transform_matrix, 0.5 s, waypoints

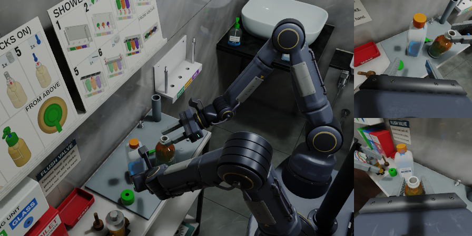R 534 -8 155, 66 61 -44, 68 -74 0, 42. L 520 161 149, 57 -42 -71, -59 -81 1, 70. Base. Camera 100 729 1098, 34 -63 -70, -88 -48 1
right matrix: 0.321 0.676 0.663 0.534 0.298 -0.737 0.607 -0.008 0.899 0.002 -0.438 0.155; gripper: 0.042
left matrix: 0.577 -0.589 0.566 0.520 -0.413 -0.808 -0.420 0.161 0.705 0.008 -0.709 0.149; gripper: 0.070
base: 0.000 0.000 0.000

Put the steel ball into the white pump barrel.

right matrix: 0.333 0.686 0.647 0.527 0.309 -0.728 0.612 -0.022 0.891 -0.003 -0.454 0.185; gripper: 0.039
left matrix: 0.577 -0.589 0.566 0.520 -0.413 -0.808 -0.420 0.162 0.705 0.008 -0.710 0.149; gripper: 0.071
